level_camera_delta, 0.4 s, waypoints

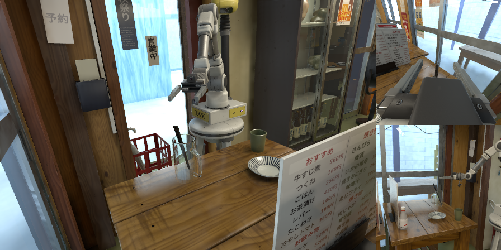R -25 161 687, -29 14 -95, -96 0 30, 80. Camera 443, -3 35 94, 100 7 0

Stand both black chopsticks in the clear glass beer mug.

R500481500500500500500
